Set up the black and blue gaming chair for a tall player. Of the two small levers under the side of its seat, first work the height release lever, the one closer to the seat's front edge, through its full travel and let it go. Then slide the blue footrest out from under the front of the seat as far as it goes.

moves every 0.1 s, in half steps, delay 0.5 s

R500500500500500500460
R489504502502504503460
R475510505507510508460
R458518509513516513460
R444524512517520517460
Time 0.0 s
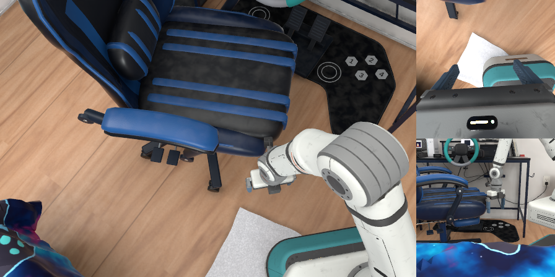C568 R527772320499600501599500516110e548627292

R437528515520524521460
R433528517521524523460
R435528516519524524460
R435526516519524524460
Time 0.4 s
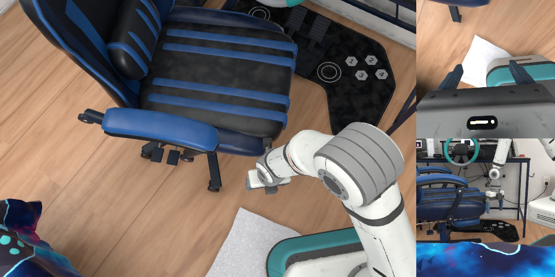C568 R523773321496600504599504511088e547627293

R435526516519524524460
R437526515519524524461
R439524515519524524500
R441522514520524525500
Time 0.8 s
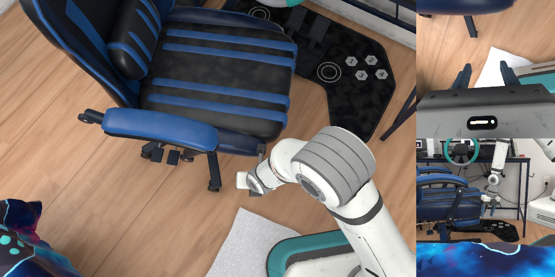C568 R510779324483597519598518496052e539632293

R443524513520524525500
R443524513519524524500
R444522512519524524500
R447522513520522525500
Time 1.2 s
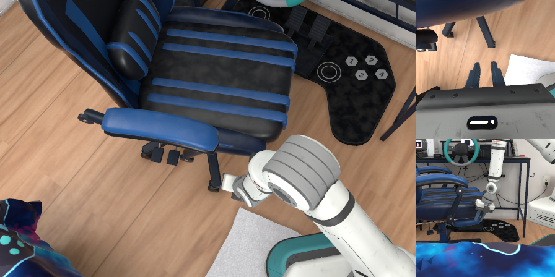C568 R497785327472589536592536482016e529640293

R449522512518522526500
R449520512518522526500
R451520511520522525500
R452520510520520525500
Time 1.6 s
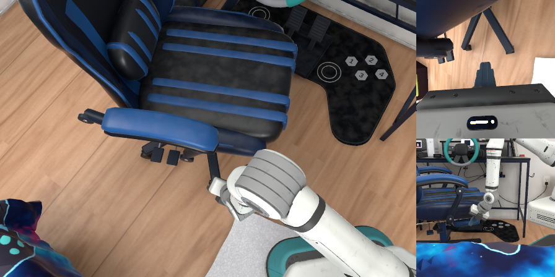C568 R484790330465577553580554473000e518651291

R454520509518520526500
R457518510519520528500
R458518509519520528500
R459518506518520526500
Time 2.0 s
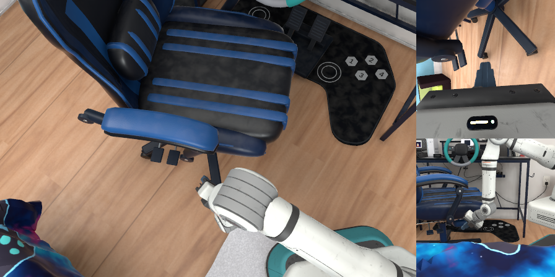C568 R473794333462562568563571470000e507664287

R461516505518520526500
R464516505518520526500
R464516505519520528500
R464516503519520528500
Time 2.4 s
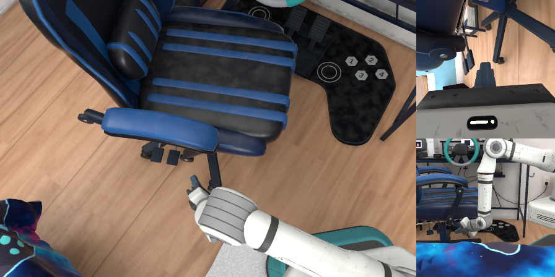C568 R464799335463544582543586473000e499678282

R469514502517516525500
R475510501514512520500
R487506501507508512500
R496502500503504505500
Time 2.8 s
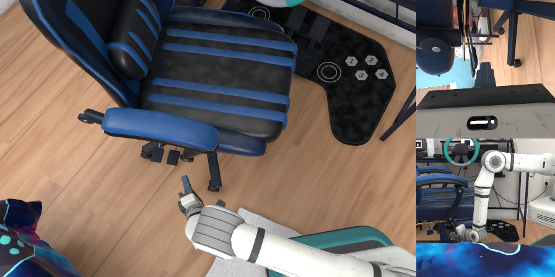C568 R456802336469526591522596480000e493694276

hold
hold
R498500504
R498500527
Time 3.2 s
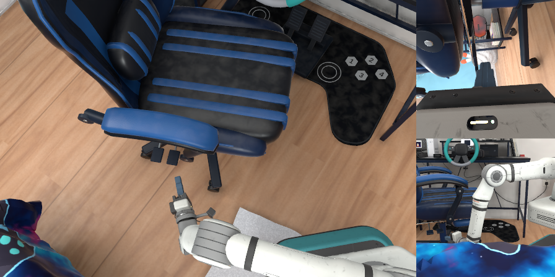C568 R450805337477511597504599489000e491709272

R499502552
R494504564
R489506563
R489506551
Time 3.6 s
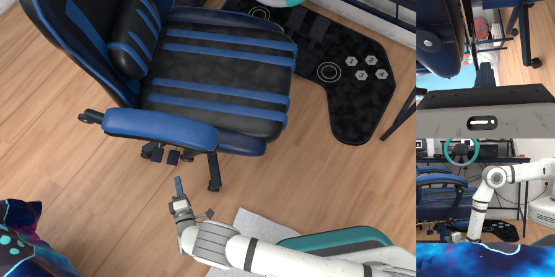C568 R450805337478510597502599490000e491711271

R491498536
R494464517
R499432505
R500424500
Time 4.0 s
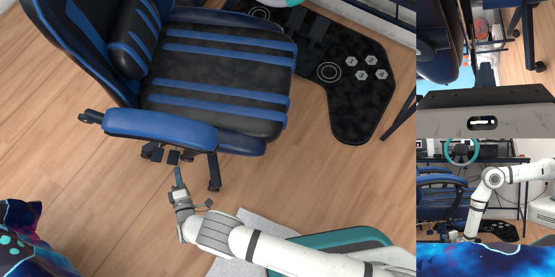C568 R448806347478510597502599490000e493713277

R500434500
R498440501
R498444501
R498446501
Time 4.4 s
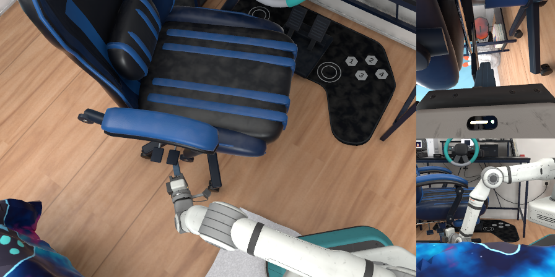C568 R447802354478511597503599490000e495713282

R498446501
R498446501
R498450501
R498456501
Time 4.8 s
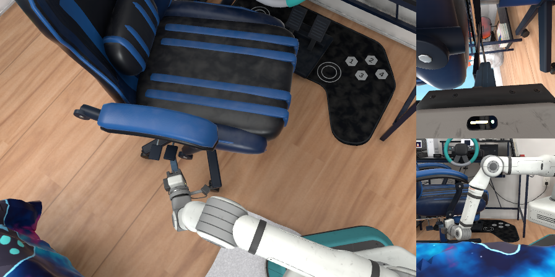C568 R447791354477511597503599489000e495699282

R498464501
R498474501
R498484501
R498490501
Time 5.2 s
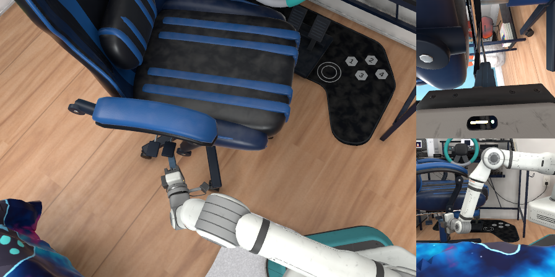C568 R447781354477511597503599489000e496690282

hold
hold
R498506501
R497522499
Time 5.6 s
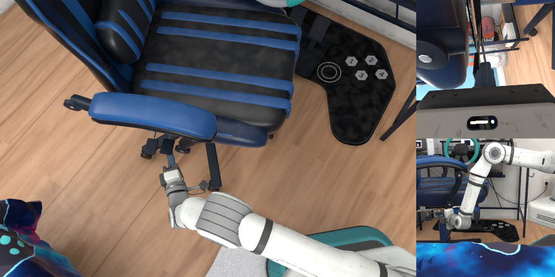C568 R447775354478511597502599489000e496685281

R501538497
R503540493
R507532484
R511520472500498500500
R535516469500492500500
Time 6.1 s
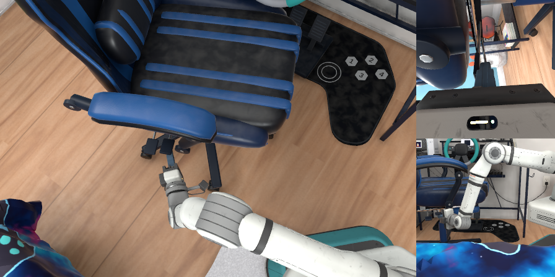C568 R447775354478510597502599490000e496685281

R562514475500484500500
R587508485502480499500
R599504494502478499540
R604500503502480499540
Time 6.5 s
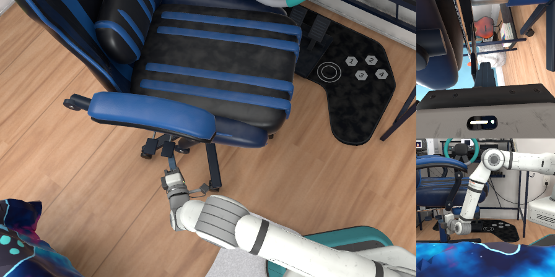C568 R447783353478510597502600490000e495692281

R606494509503480501540
R606494513503482501540
R607494515502482503540
R606496518502484503540
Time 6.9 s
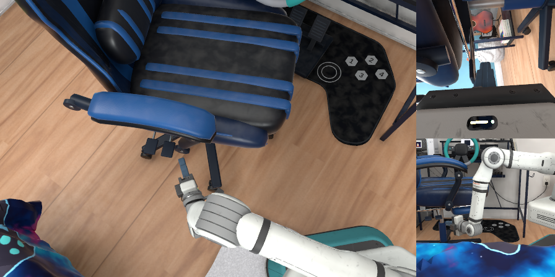C568 R459785347468510594503600491000e496689283

R606500521501484502540
R604502522501484502540
R604504522500486504540
R602506525500486504534
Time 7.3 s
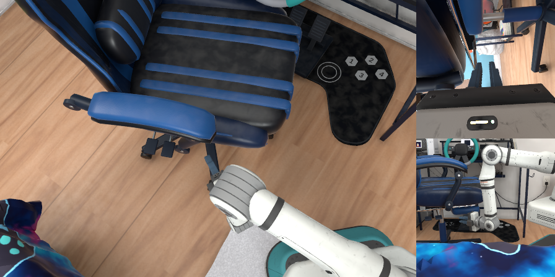C568 R481785348454508589505600493018e505687298

R597506530501486506500
R591506543502486508500
R582504556504486507500
R571504572503484505500
